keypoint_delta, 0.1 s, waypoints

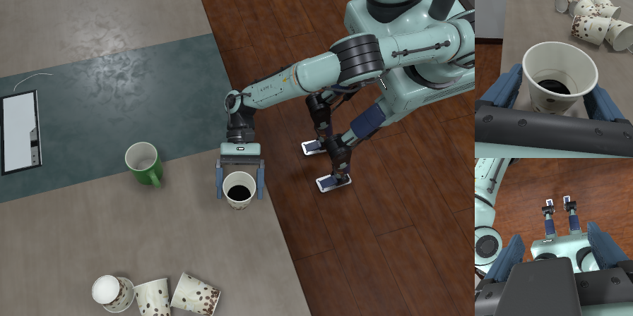R 145 496 688, 0 100 0, -28 0 96, 94. L 10 860 327, -1 34 -94, -100 -1 1, 86. Camera 1662, 0 90 44, 100 -1 0

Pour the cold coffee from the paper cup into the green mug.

R500500500 L500500496501502501501503502
